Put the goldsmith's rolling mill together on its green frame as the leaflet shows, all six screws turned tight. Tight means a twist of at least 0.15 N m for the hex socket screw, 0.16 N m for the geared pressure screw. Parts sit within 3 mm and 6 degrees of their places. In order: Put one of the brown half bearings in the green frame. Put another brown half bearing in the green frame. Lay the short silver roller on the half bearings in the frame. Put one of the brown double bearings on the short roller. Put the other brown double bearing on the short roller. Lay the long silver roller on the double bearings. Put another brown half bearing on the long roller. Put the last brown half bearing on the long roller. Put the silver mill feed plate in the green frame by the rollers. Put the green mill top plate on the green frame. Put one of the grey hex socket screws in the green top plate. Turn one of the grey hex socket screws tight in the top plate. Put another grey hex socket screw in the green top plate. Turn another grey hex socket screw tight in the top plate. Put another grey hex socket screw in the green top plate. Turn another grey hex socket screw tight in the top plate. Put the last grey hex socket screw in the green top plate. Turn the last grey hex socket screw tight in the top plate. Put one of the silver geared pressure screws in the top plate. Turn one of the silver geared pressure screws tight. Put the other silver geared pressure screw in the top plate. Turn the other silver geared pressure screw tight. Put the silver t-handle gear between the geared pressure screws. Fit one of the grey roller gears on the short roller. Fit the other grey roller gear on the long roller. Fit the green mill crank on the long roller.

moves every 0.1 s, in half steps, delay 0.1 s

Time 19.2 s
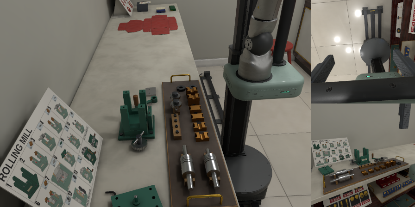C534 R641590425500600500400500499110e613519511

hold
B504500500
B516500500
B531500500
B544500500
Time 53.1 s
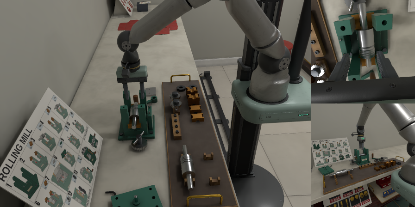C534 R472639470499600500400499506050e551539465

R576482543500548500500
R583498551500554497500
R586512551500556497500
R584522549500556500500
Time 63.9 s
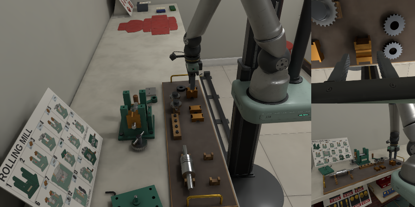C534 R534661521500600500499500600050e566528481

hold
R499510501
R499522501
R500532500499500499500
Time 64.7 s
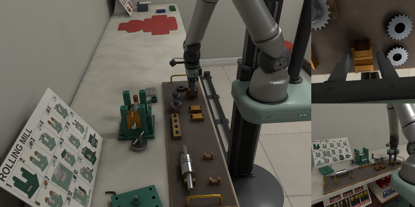C534 R534669521500600500499500600050e559532484

R500502500
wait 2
R500500500500500500460
R500500500500500500460
R500500500500500500460
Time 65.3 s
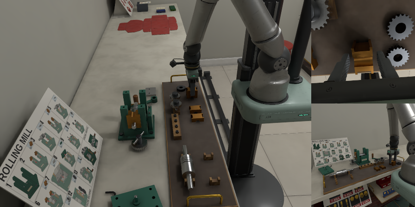C534 R534670521500600500499500600050e558532485

R500500500500500500490
R497494500500500500490
R494482497500500500490
R485458490
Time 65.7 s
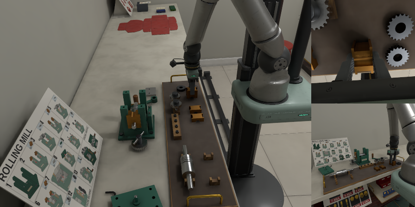C534 R534669521500600500499500600033e558532484

R469432483
R455414474
R445410467
R438416462
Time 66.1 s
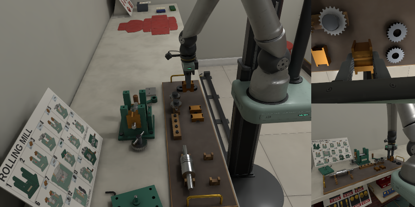C534 R529659518500600500499500600033e568527478

R431422461
R426430458
R420438452e492506472
R416450448
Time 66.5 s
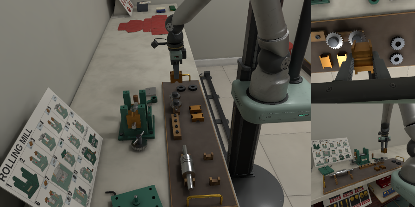C534 R513639509500600500499500600033e574525473

R412460446
R409472446
R407484445
R406494444
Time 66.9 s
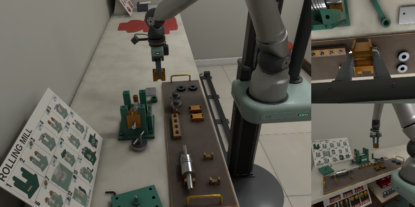C534 R493630497501600500499500600033e567529465

R407504445
R420510452
R440510464
R465506478
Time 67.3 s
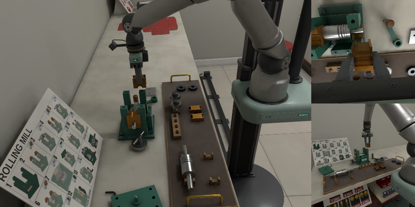C534 R474631485501600500499500600033e553539459

R485502493
hold
hold
hold
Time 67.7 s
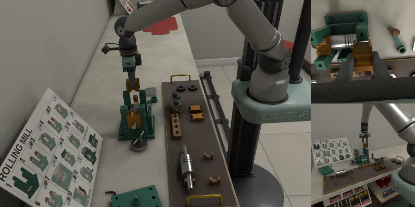C534 R469632483500600500499500600033e550542458

R503504500
R503510500
R501512501
R500512503
R500518500
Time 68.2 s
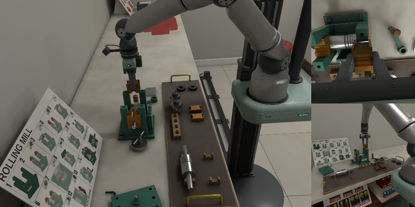C534 R469634482500600500499500600033e550542458

R500526500
R500536500
R500540500
R500542500
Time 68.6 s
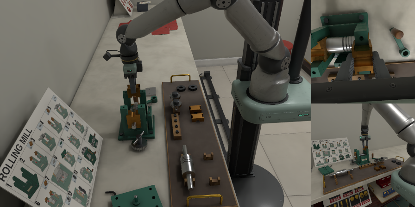C534 R469640483500600500499500600033e547544457

R500540500
R500534500
R500526500
R500516500
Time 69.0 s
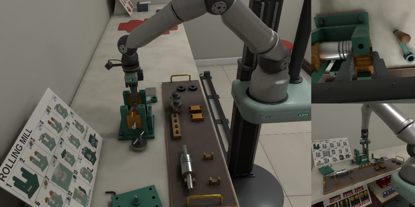C534 R469649483500600500499500600033e544547457

R500508500
R500502500
hold
hold
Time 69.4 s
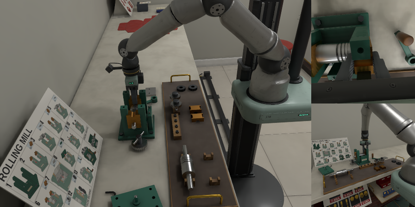C534 R469652483500600500499500600033e543548457

R500500500500500500510
R500500500500500500507
hold
hold
hold
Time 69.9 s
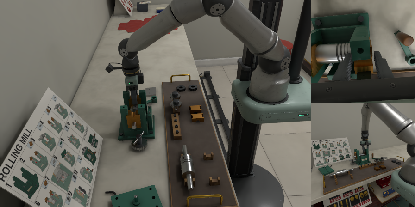C534 R469652483500600500499500600040e543548457

hold
R500492500
R500480500
R501462499e514488495
R503448497
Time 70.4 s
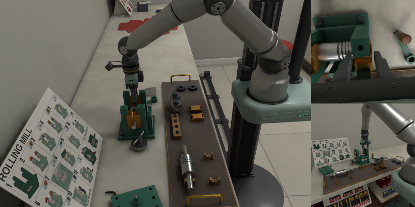C534 R469649483500600500499500600040e544548457

R509444486500492500500
R516448471500484500500
R530458448500472500500
R542470428500460500504
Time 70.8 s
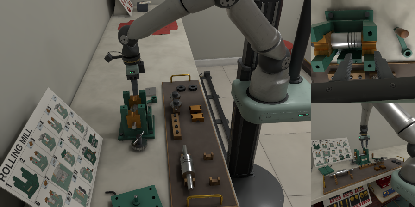C534 R472637478500600500491500600040e550542456

R549484416500454500500
R552494410500452500505
R555502410500452500500
R554508412500452500504
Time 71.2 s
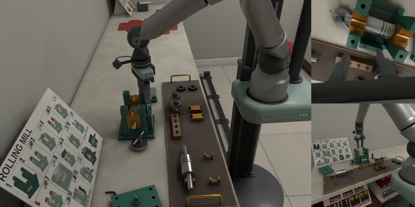C534 R483634459499600500457500590049e562535454

R551516412501454499500
R552524410501454499507
R552530413499452499500
R549532416499452499500
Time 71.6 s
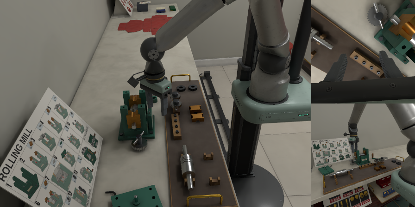C534 R494639439500600500427500569060e570532451

R548538417500452500500
R549542416500452500500
R549544419500452500500
R546546421499452501500
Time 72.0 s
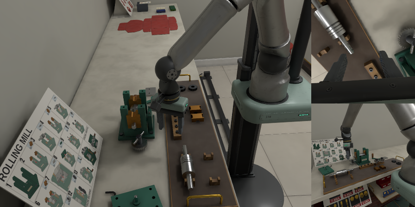C534 R505647421500600500407500538060e572533446

R545548426499456499500
R541546433499460499500
R529538449500468500500
R519524468499478501500
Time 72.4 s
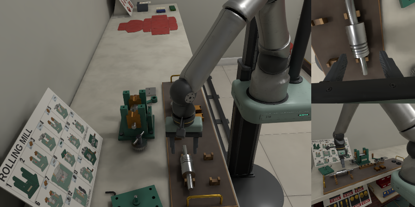C534 R514658406500600500400500506060e572537439

R509510483
R503502494500498500500
hold
hold
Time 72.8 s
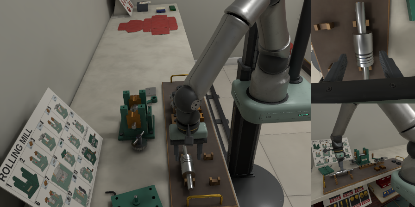C534 R516660402500600500400500499060e572538437

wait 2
R499514501
R499530501e492516483
R500546500
R501552499
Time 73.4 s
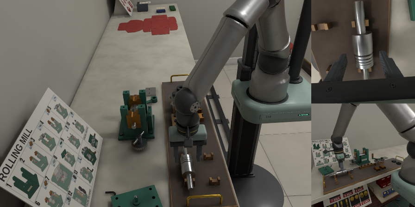C534 R516662403500600500400500499060e571540435

R500542500
R500526500
R500512500
hold
